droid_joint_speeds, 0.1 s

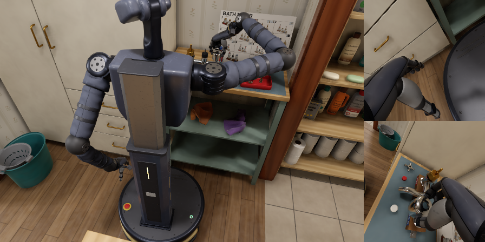R joints 98 64 -86 102 117 -70 -36, 498 -234 1010, -1 0 -100, 30 96 0, 29, tips 15 17 125, 15 76 125, 6 45 62, -10 43 56, -22 42 51. L joints -47 13 -13 75 51 14 -36, 68 242 408, 0 0 -100, -100 0 0, 96, tips 15 12 123, 21 -106 124, 4 -106 125, -13 -107 122, -28 -104 102. Torso joints 625. Base. Camera -770 -228 1673, 72 10 -68, 16 -99 1

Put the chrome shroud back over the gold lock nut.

[0.24, -0.51, -0.02, -0.03, -0.49, 0.17, 1.25, 0.86, 0.000, 0.000, 0.000, 0.000, 0.000, 0.000, 0.000, 0.000, 0.000, 0.000, 0.000, 0.000, 0.000, 0.000, 0.000, 0.00, 0.00, 0.00, 0.00, 0.00, 0.00, 0.00, 0.00, 0.000, 0.000, 0.000, 0.000, 0.000, 0.000, 0.000, 0.000, 0.000, 0.000, 0.000, 0.000, 0.000, 0.000, 0.000, 0.001, 0.000, 0.000, 0.00]
